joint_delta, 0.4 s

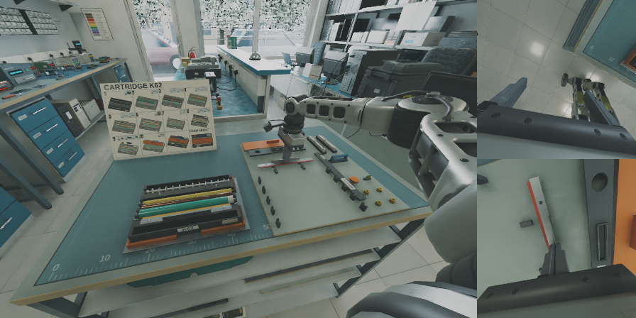R joints 93 56 -105 67 96 -79 -66, 516 -426 33, 0 0 -100, 97 -24 0, 1. L joints 2 113 11 113 116 -92 25, 334 391 220, 0 0 -100, 0 -100 0, 110. Torso joints 416. Base. Head -25 37. Camera 119 -37 424, 72 -34 -60, -42 -91 0

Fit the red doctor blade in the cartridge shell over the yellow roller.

R541503483515512478509499 L501500500500500499500500 B500500500
